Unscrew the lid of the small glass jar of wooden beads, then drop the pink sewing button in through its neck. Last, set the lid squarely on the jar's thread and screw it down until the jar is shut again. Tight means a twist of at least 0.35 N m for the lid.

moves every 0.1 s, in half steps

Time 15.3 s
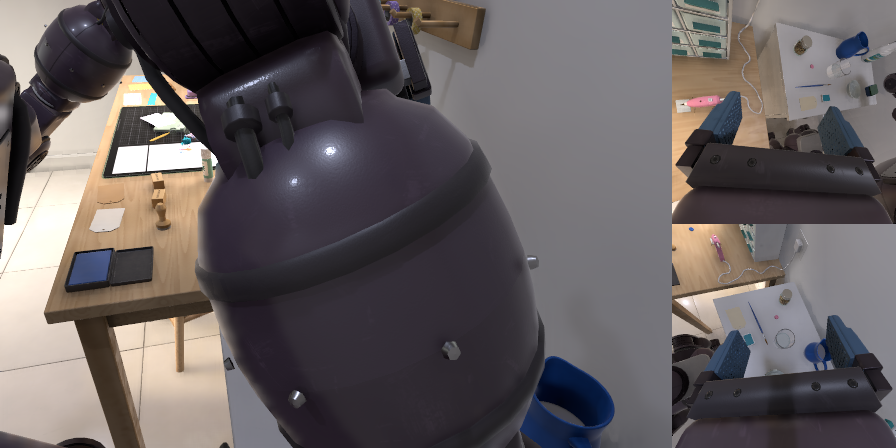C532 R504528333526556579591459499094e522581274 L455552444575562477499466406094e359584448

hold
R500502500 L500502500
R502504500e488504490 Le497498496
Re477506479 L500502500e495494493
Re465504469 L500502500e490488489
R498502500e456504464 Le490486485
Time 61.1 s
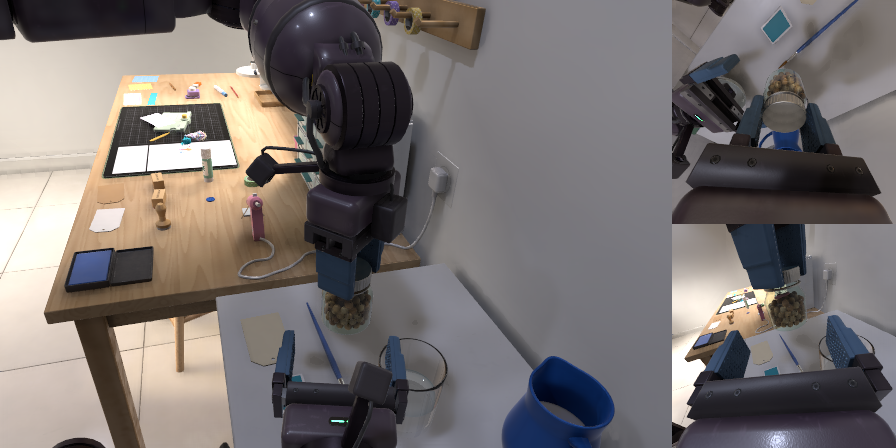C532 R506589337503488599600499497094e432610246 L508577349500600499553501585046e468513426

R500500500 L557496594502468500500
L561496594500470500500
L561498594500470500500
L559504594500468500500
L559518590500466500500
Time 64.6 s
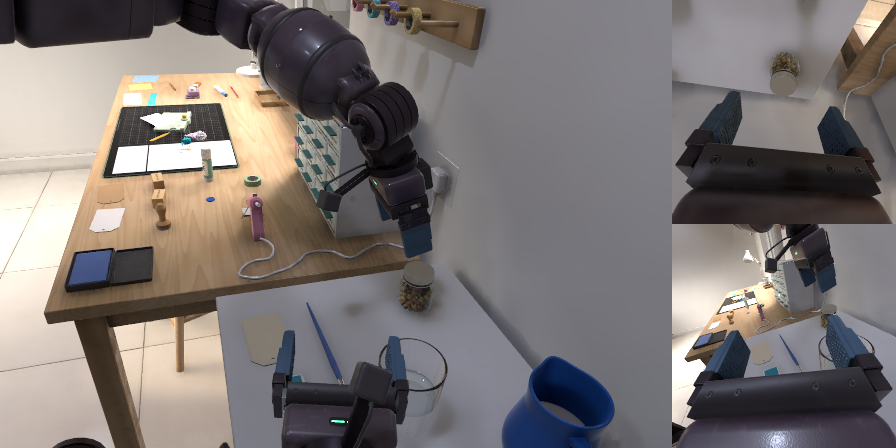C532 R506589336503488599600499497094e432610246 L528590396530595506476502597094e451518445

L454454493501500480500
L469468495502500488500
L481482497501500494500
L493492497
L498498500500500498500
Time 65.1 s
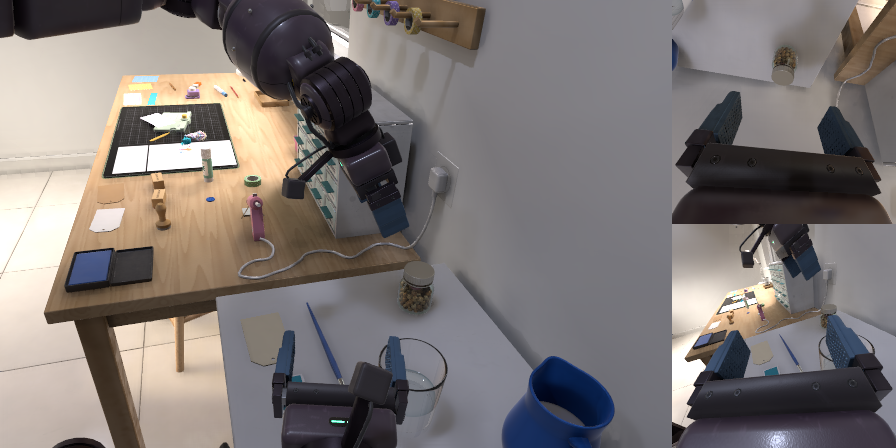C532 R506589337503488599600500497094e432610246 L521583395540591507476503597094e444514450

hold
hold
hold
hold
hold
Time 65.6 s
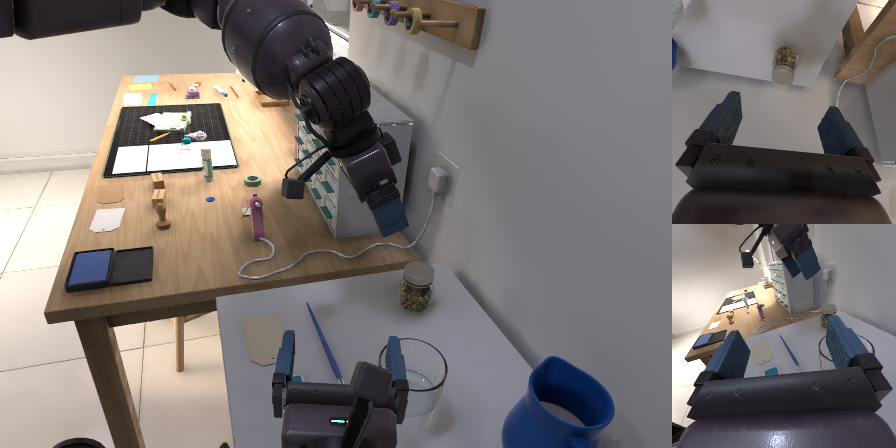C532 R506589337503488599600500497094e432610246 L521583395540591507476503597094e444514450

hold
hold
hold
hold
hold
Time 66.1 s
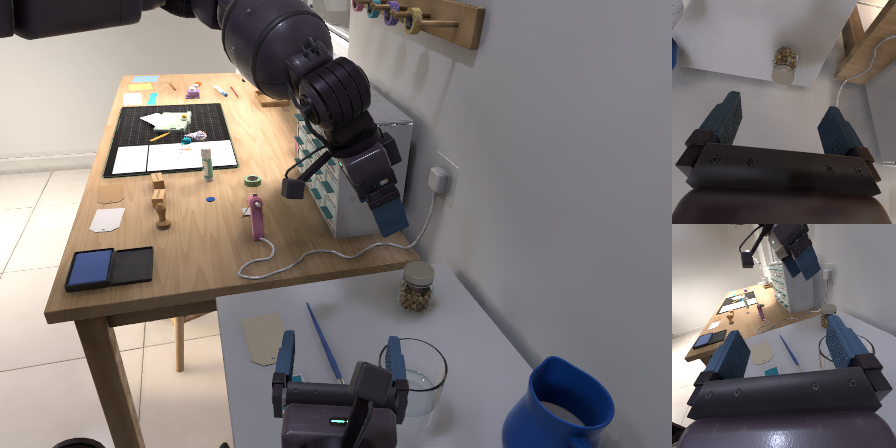C532 R506589337503488599600500497094e432610246 L521583395540591507476503597094e444514450

done
